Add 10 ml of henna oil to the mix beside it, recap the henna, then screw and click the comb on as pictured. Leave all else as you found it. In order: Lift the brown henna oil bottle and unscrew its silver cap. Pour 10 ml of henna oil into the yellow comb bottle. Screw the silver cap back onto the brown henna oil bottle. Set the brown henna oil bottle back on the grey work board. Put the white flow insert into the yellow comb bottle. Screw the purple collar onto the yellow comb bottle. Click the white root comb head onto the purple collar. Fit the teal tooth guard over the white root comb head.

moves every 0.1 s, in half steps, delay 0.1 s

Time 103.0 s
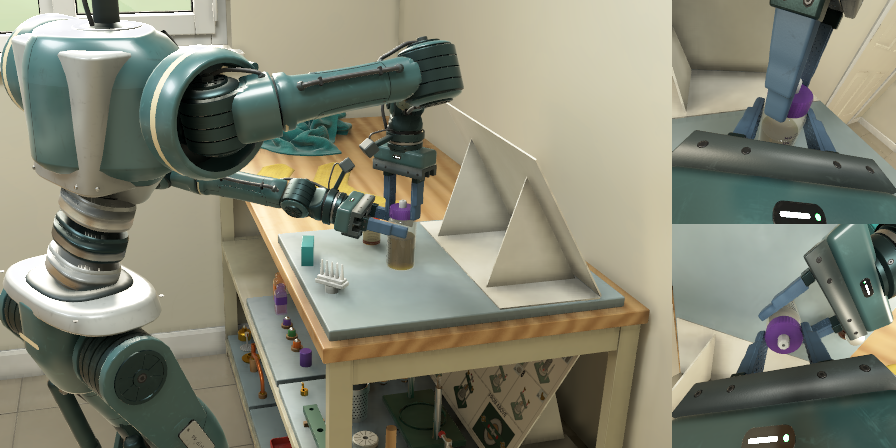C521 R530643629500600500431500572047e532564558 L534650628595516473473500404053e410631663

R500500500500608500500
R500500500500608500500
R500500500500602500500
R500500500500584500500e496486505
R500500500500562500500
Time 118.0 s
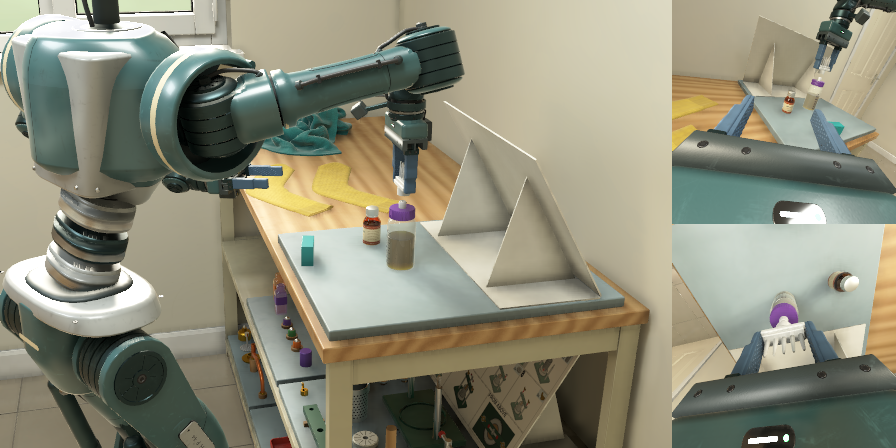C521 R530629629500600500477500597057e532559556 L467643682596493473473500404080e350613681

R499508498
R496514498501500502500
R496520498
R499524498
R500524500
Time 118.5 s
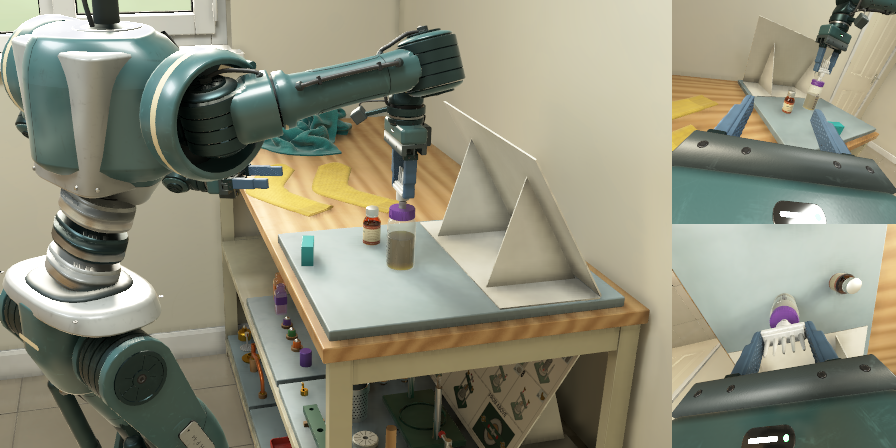C521 R530632629500600500477500597057e532560556 L467643682596493473473500404080e350613681

R500520500
hold
hold
hold
hold
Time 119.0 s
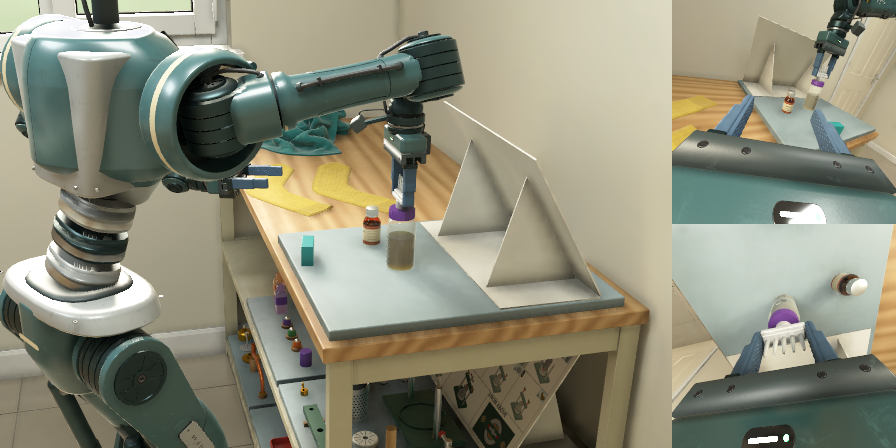C521 R530635629500600500477499597057e533562556 L467643681596493473473500404080e350613681

hold
hold
hold
hold
hold
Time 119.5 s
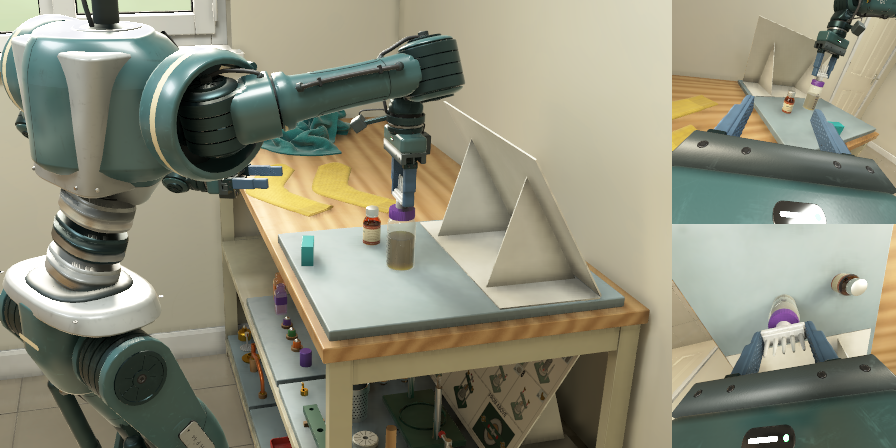C521 R530635629500600500477500597057e533562556 L467643681596493473473500404080e350613681

R500514500
R500522500
R499532498
R499540498
R499542498
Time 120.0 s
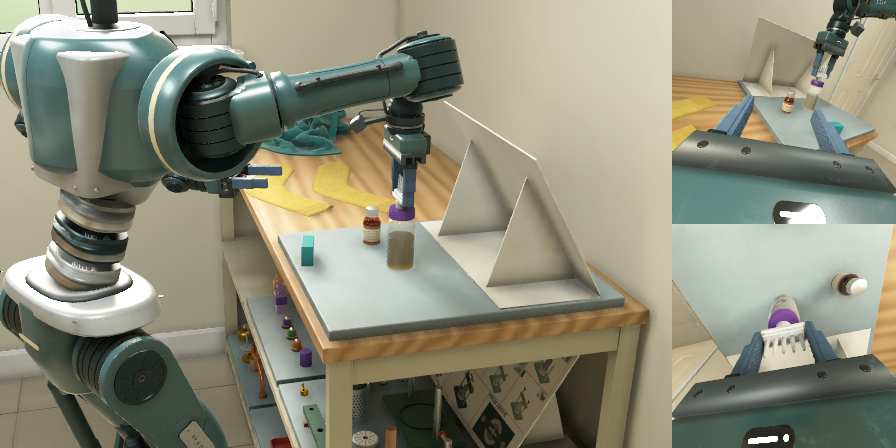C521 R530635629500600501477499597057e533562556 L467643681596493473473500404080e350613681

hold
hold
R501538497
R501524497
R501508497
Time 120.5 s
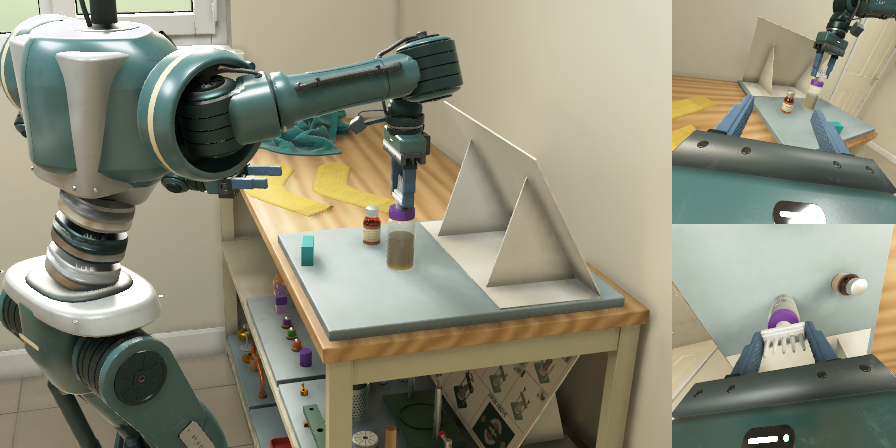C521 R530636629500600501477499597057e533562557 L467643681596493473473500404080e350613681

R499496498
R500488500
R500486500
hold
hold
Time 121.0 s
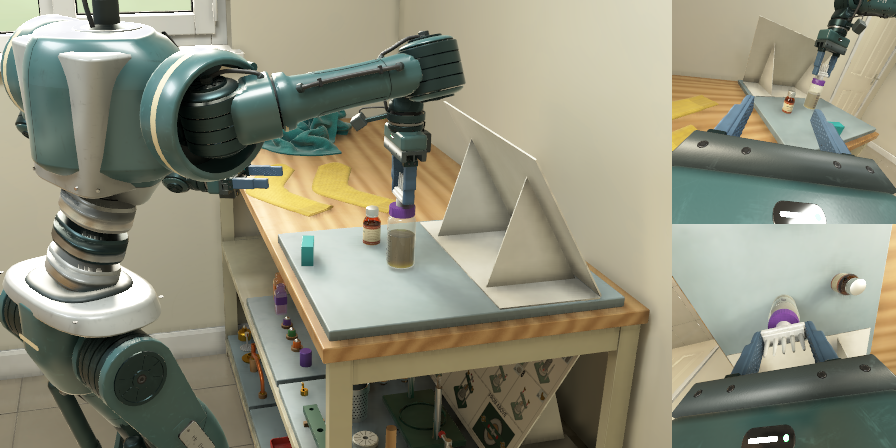C521 R530634629500600500477500597057e533561556 L467643682596493473473500404080e350613681

R500498500
hold
hold
hold
hold
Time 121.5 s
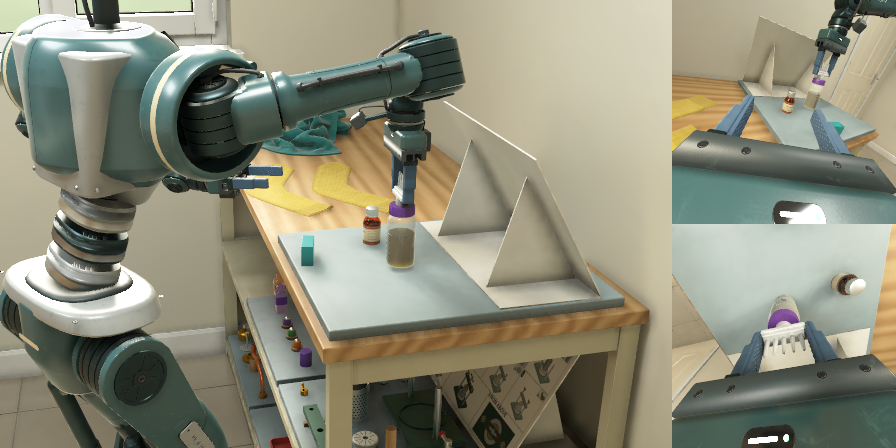C521 R530634629500600500477500597057e533561556 L467643682596493473473500404080e350613681

hold
hold
hold
hold
hold
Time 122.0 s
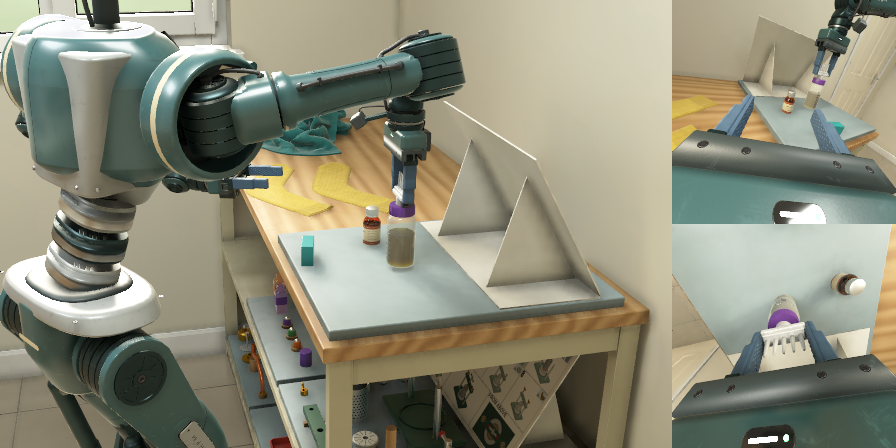C521 R530634629500600500477500597057e533561556 L467643682596493473473500404080e350613681

hold
hold
hold
R500504500
R500508500
